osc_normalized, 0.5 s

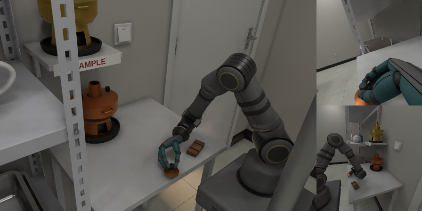R 270 220 836, -73 47 -49, 55 84 0, 12, tips 13 24 104, 18 49 106, 4 50 105. Base. Camera -160 712 1427, 63 -60 -49, -66 -75 7

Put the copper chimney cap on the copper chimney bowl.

[0.446, 0.088, 0.382, -0.007, -0.001, -0.229, 1.00, 0.000, 0.000, 0.000, 0.000, 0.000, 0.000, 0.000, 0.000, 0.000, 0.000, 0.000, 0.000]
